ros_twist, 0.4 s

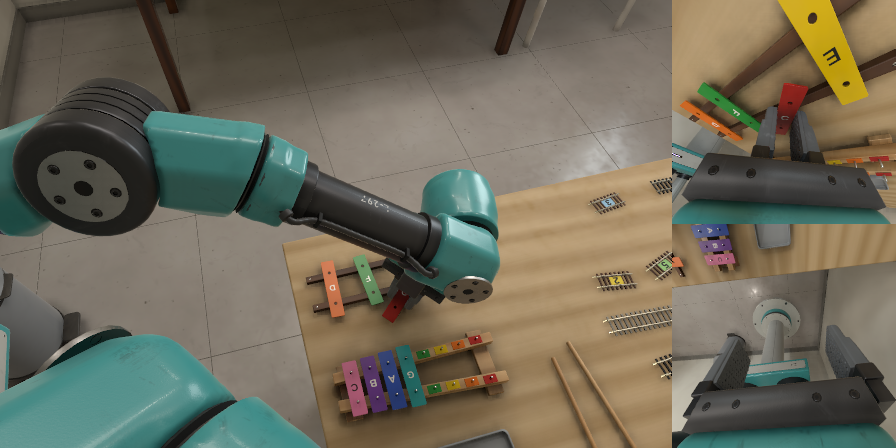R 536 -186 270, 0 0 -100, 0 -100 0, 94. L 757 63 23, -25 -2 -97, 60 -79 -14, 20. Camera 567 -185 668, 17 52 -84, 95 -32 -1

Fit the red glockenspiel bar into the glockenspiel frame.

right_twist: {linear: {x: 0.000, y: 0.000, z: 0.000}, angular: {x: 0.00, y: 0.00, z: 0.00}}
right_gripper: {position: 0.094}
left_twist: {linear: {x: 0.001, y: -0.001, z: 0.014}, angular: {x: 0.00, y: 0.00, z: 0.01}}
left_gripper: {position: 0.016}
